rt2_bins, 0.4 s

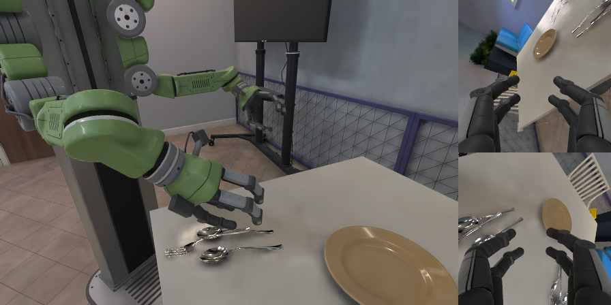R 553 -86 158, 39 59 -71, 83 10 54, 49, tips 18 -38 147, 18 27 147, -18 27 147, -18 -27 147. L 404 302 194, 88 -27 -39, -47 -41 -78, 55, tips 18 38 147, 18 -33 147, -18 -33 147, -18 33 147. Camera 742 -358 428, -56 71 -43, 80 60 -4

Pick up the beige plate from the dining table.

0 156 146 124 110 95 141 198 128 133 127 128 124 126 128 124 126 128 132 126 152 119 135 155 80 108 160 128 126 128 128 128 128 128 128 128 128 128 128
